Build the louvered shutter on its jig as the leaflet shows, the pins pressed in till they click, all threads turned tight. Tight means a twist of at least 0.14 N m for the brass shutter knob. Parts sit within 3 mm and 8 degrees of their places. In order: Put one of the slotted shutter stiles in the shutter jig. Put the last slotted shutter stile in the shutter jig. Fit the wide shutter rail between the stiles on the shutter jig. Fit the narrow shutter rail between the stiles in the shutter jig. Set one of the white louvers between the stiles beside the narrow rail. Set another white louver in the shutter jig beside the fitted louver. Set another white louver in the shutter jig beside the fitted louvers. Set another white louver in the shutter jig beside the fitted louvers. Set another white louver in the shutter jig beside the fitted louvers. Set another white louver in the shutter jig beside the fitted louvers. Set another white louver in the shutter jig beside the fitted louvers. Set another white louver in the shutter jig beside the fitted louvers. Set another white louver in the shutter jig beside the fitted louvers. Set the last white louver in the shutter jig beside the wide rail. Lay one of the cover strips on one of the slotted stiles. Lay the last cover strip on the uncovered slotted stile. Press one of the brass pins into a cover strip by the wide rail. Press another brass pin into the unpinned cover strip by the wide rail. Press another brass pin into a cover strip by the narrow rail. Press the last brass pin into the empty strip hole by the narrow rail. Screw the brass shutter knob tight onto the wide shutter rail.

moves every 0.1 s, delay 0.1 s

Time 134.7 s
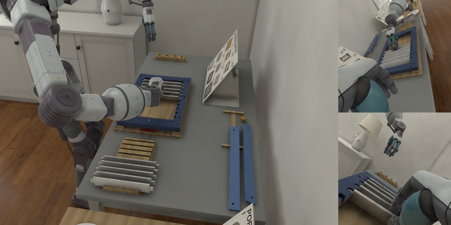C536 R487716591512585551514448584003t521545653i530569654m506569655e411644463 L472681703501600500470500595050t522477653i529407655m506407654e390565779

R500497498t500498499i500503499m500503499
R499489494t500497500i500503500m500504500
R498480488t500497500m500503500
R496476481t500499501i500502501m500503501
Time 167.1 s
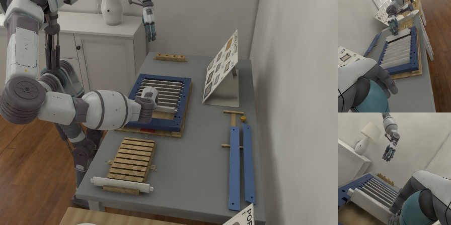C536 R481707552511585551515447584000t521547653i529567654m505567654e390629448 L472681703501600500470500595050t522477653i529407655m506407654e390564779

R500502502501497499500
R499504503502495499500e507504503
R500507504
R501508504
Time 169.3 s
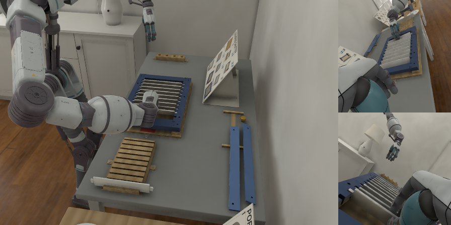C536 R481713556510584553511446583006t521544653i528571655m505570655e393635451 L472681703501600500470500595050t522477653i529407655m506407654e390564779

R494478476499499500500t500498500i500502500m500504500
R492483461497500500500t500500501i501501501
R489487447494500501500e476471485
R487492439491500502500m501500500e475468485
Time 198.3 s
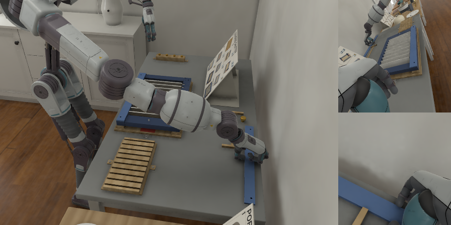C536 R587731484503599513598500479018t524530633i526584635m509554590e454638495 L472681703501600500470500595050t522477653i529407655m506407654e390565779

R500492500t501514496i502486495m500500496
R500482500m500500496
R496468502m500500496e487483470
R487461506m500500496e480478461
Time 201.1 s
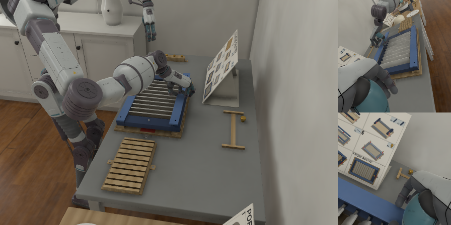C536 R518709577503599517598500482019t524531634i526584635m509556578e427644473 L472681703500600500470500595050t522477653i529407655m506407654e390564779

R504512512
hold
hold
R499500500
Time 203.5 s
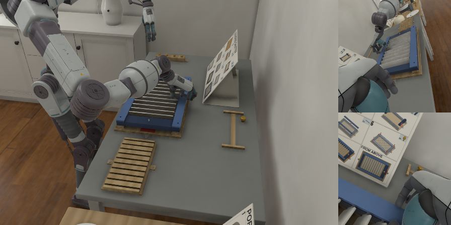C536 R520718581500599517598503483019t524531634i526584635m509556578e431650480 L472681703501600500470500595050t521477653i529407655m506407654e390565779

Lt500530499i493472498m502537451
Lt500528497i493475496m503526451
Li496486497m502509470
Lm501502489
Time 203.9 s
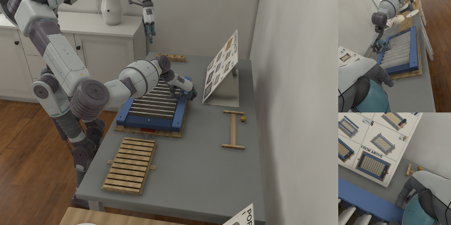C536 R520718581500599517598503483019t524531634i526584635m509556578e431650480 L472681703501600500470500595070t521501654i524380655m507442617e390565779

Lm500500494
Lm500499494
Lm500499496
hold
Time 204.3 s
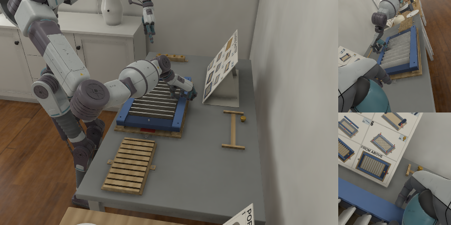C536 R520718581500599516598503483019t524531634i526584635m509556578e431650480 L472681703501600500470500595085t521513652i522371653m509446596e390564779

hold
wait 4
Rt500507497i501493498 L508514510499497500500t500492502i500509502
Rt500501500i500499500 L516529522499494499500t500488502i500513502
Rt500499500i500501500 L522542531497489499500t500486501i500514501
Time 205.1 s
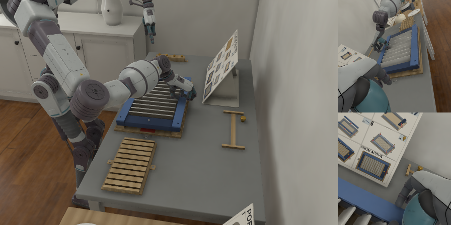C536 R519718581500599517598503483019t524531634i526584635m509556578e431650480 L474684705500600499467501594079t521510653i522376654m509445593e390565780

R501500501 L525547535497485498500t500488500i500511500
Rt500498500i500501500 L525550534497484498500t500491500i500510500
Rt500498500i500501500 L522548531497485497500t500491500i500510497
R500499499t500494501i499505500m500500501 L516541523499489498500t500491498i500511491
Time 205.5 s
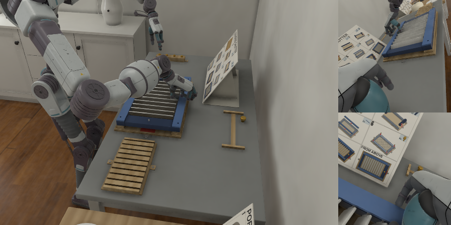C536 R520718581499599516598503483021t524529634i526585635m509556578e432650480 L484703718503600494450506586056t521495654i522392655m509445593e395576781

R499497499t500492501i499508500m500499506 L510532515500494498500t500490492i501511486
R499487498t500495500i499506500m500500507 L505518506t501490487i502509484
R496478496t500499499m500500507e501488492 L501507502t502491483i502509489
R486471484500499500500t500502499m500500507e492481479 Lt502493487i502509495
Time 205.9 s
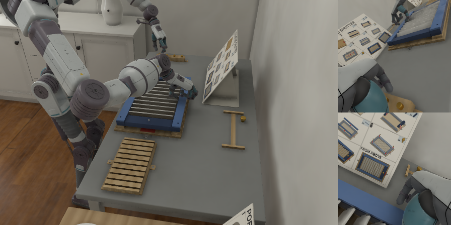C536 R519715581500599516598503483032t524522634i524593636m509555584e431649479 L488715723505600493443509582035t522481644i524407638m509445593e400584781

R474472470500496500500m500499506e478477466 Lt501493492i501510499
R464476458499492501500m500499505e464472456 Lt501491497i501505500
R459479452498488500500e455466452 Lt500490499i501505500
R457482450498484500500m500500502e447460452
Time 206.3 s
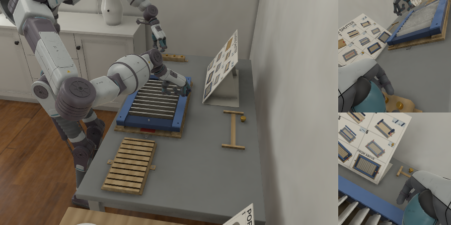C536 R510705571499599516599503488029t524524634i524593636m509555591e423640467 L488715723505600493443509582022t524473634i525416636m509445593e400584781

R455486449497481500500e443458455 Lt500498500
R456486449497479500500e440454459 Lt500499500
R455489449497479500500e437454464 Lt500499500
R456487448498478500500 Lt500500499i500502499m500500499
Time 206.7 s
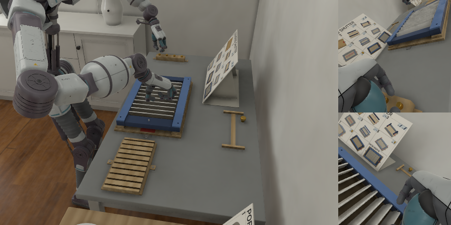C536 R492699550497599511599502513029t524524634i524593636m509555593e400624449 L488715723505600493443508582014t524467633i526419636m509445593e400584781

R455487448498478500500 Lt501494498i501507497m500500497
R455487449498479499500 Lt500499500i500501500m500501500
R456488451498480499500 Lt500499501i500498501m500500501
R459489453498480499500
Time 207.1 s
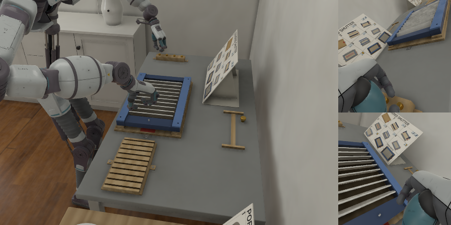C536 R471693527496600505589501545029t524524634i524593636m509555593e373605439 L488714723506600493443509582009t524463633i526422634m509446592e400584781

R462489456498481499500
R462490456498482499500
R461489454498483499500
R459489452499485499500
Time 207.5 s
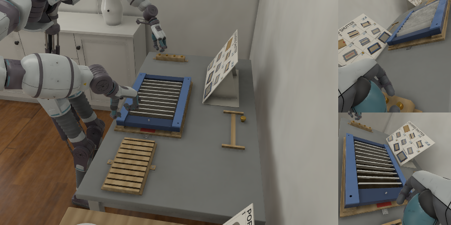C536 R456689512498600501576501565029t524524634i524593636m509555593e350591439 L488714723506600493443509582011t524464634i526419635m509445593e400584781

R458488451499487499500e450475512
R459489453500491500500
R466491460500495500500
R476493471500497501500
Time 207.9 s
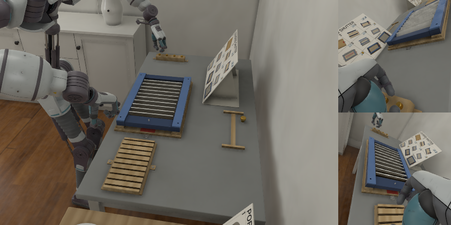C536 R438683491500600500563500578029t524524634i524593636m509555593e329580443 L488715723505600494443508582012t524464634i526419635m509445593e400584781

R488497485
hold
hold
hold
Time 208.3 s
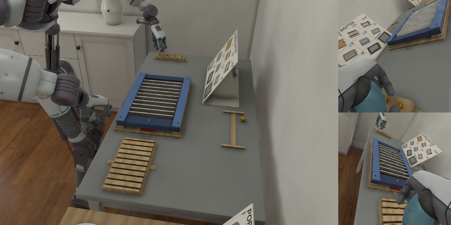C536 R433682485500600500561500579029t524524634i524593636m509555593e322576446 L488714723506600494443508582012t524464634i526419635m509445593e400584781

hold
hold
R499500499
hold
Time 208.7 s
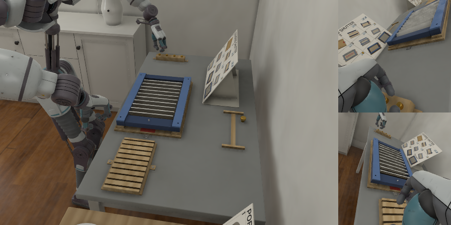C536 R433682485499600500561500579029t524524634i524593636m509555593e322577446 L488714723506600494443508582012t524464634i526419635m509445593e400584781

hold
hold
L503504498
L505508497500501501500
L504511497
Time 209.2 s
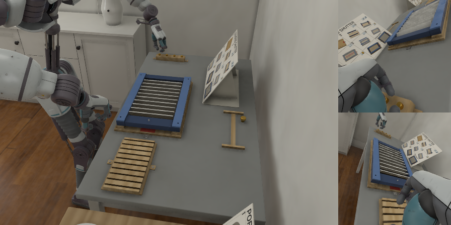C536 R433682485499600500561500579029t524524634i524593636m509555593e322576446 L489715723506600494443508582012t524464634i526419635m509445593e400584781

L502512499
L500512500
L500510500
L500507500
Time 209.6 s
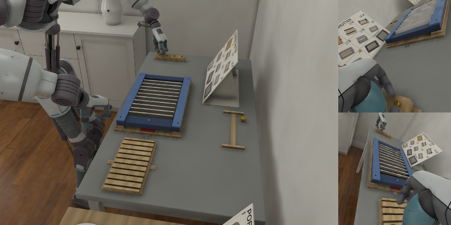C536 R433682485499600500561501579029t524524634i524593636m509555593e322576446 L490720722504600493444508582012t524464634i526419635m509445593e403588780

L500506500
hold
R500501500
hold
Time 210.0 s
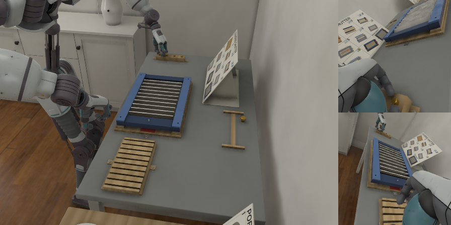C536 R433682485499600500561500579029t524524634i524593636m509555593e322576446 L490722722505600494444508582011t524464633i526419635m509445593e404589780

R500500500
Lt500500501i500502500
Lt500496501i500505500
hold
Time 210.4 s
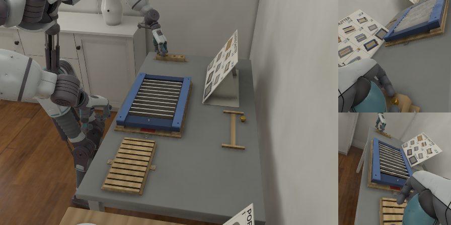C536 R433682485499600500561500579029t524524634i524593636m509555593e322576446 L489722723504600494444508582011t524464633i526420635m509445593e404589780

Li500505500
Lt500498500i501505500
Lt500498500i501505500
Lt500498500i501505500
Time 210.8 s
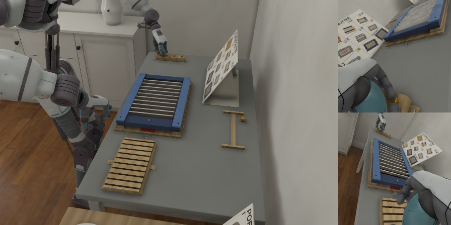C536 R433682485499600500561500579029t524524634i524593636m509555593e322576446 L489722723504600494444508582003t524460633i527427635m509445593e404589780

Lt500501500i500501499
Lt501496498i501505497m500500497
Lt501492496i501508495m500501496
L500500500t501491496i501509495
L500496499t501490497i501509496m500500496
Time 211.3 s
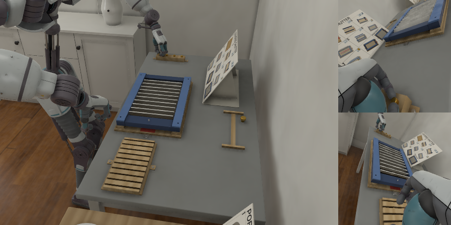C536 R433682485499600500561500579029t524524634i524593636m509555593e322576446 L490722723504600494444508582001t524459632i527429634m509446591e404589780

L500489499t501491497i501508497m500500496
L500480499t501495499i501504499m500500496
L500473498t501496499m500500496
L498470491m500500496
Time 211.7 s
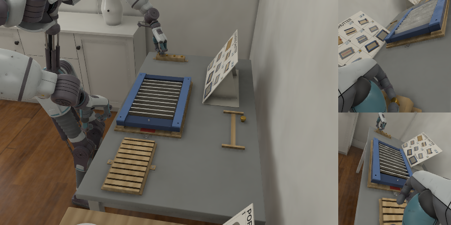C536 R433682485499600500561500579029t524524634i524593636m509555593e322576446 L490718722505600494444508582000t524459633i527430635m509446586e402587780

L494471479500502500500m500500496
L489477461500508500500m500500496
L484484444499514500500
L482491434499520500500m500499498
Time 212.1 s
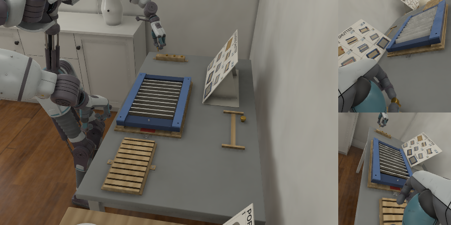C536 R433682485499600500561500579029t524524634i524593636m509555593e322576446 L488707717505600494446508584001t524459633i528430635m509446582e399581781

L481495432500523500500m500498499
L481498431500525500500t501494498
L480499432500525501500t501493497i501506497
L480500432500525501500t501492497i501507497
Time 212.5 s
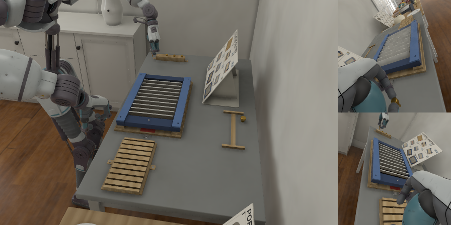C536 R433682485499600500561501579029t524524634i524593636m509555593e322576446 L479704687503600493476507597002t524459633i528430635m509444579e406589780

L480500432500524501500t501494497i501506497
L480501432500521501500t501495498i500505498m500500499
L481503436500516500500t501494497i501506497e537543480
L485506450500510500500t501496498i501504498
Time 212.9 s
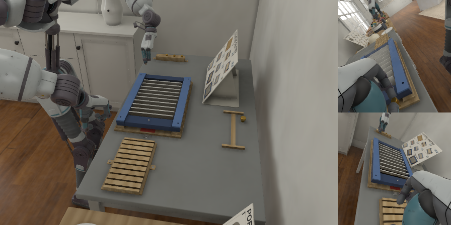C536 R433682485499600500561501579029t524524634i524593636m509555593e322576446 L470704659500600494509506599001t524458633i527430635m509444579e420608774

L490508466t501495498i501504498
L494508483499501501500i501505497
Lt500496498i500504498
Lt501495498
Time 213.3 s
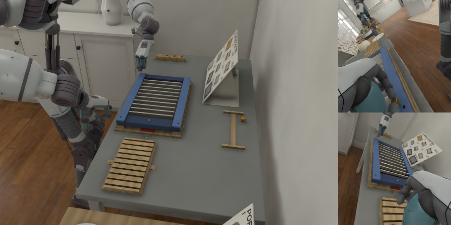C536 R433682485499600500561501579029t524524634i524593636m509555593e322576446 L465707644499600494518506598002t524459633i528429635m509444578e429619768

Lt501496498
hold
L499503500
L498507500
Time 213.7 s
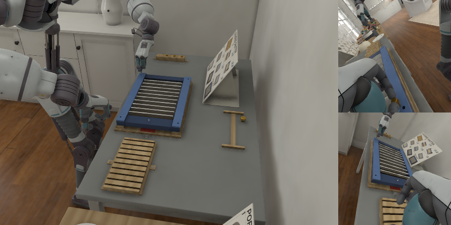C536 R433682485499600500561500579029t524524634i524593636m509555593e322576446 L465707644499600494518506598002t525459633i527429635m509444578e429619768

L499509500
L500508501
L500507501
L500506500
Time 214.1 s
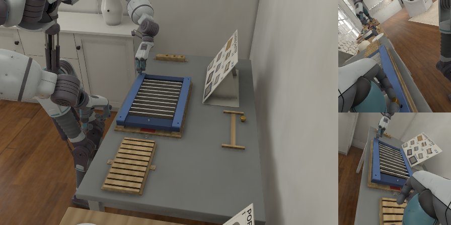C536 R433682485499600500561500579029t524524634i524593636m509555593e322576446 L465710644499600494518507598002t525459633i527429635m509444578e429620768

L500506500
L501506500
L500505500t500495498
Lt500494498i501505498
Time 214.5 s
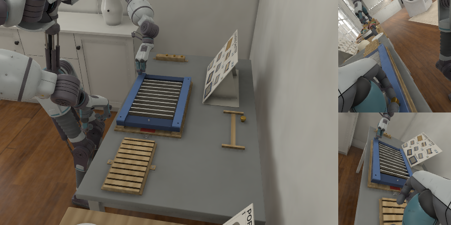C536 R433682485499600500561500579029t524524634i524593636m509555593e322576446 L465712644499600493518507598002t525459632i527430635m509444578e429621767

Lt501493498i501506498
L500503501t501492498i501507497
L500502501t502490497i502509496
L500499500
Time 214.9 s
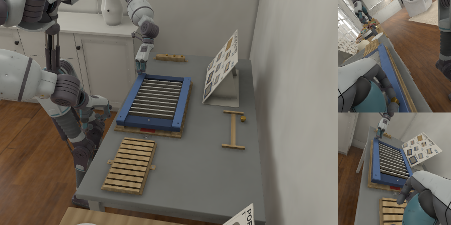C536 R433682485499600500561500579029t524524634i524593636m509555593e322576446 L465713644499600493518507598001t524458632i527430635m509444578e429621767

L500496500
L501496501t501490496
Lt501492496i501508496
L501501501t501495498i500505498
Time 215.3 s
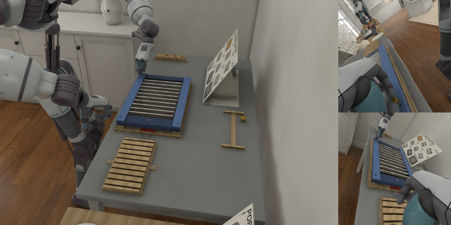C536 R433682485499600500561500579029t524524634i524593636m509555593e322576446 L465712644499600494518506598001t524458633i528429635m509444578e429621767

L501503500t501496498i500504498
L500505500
L500505500
L500505500t501495498i501505498
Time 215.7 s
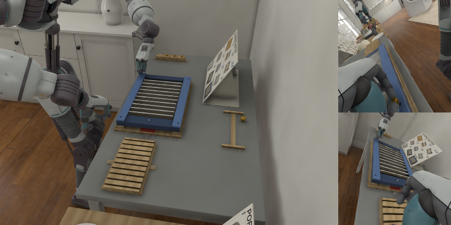C536 R433682485499600500561500579029t524524634i524593636m509555593e322576446 L465712644499600493518507598001t525458632i527429635m509444578e429621767

Lt501494498i501506498
L499503501t501493497i501507497
Lt501492497i501508497
Lt501490496i502509496
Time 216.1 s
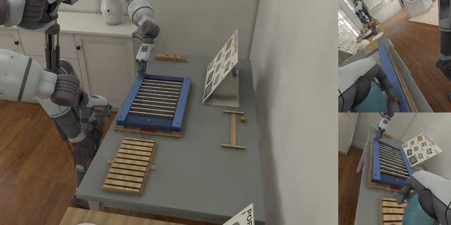C536 R433682485499600500561500579029t524524634i524593636m509555593e322576446 L465713644499600494518507598001t525458632i527429635m509444578e429621767

L500499500
L500495500
hold
L501498501t501494498i500506498
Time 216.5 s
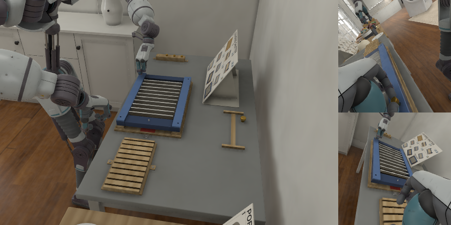C536 R433682485499600500561500579029t524524634i524593636m509555593e322576446 L465712644499600494518506598001t524458632i528430635m509444578e429621767

L501501501t501497499i500504499
L501503501
L500505500
L500505500
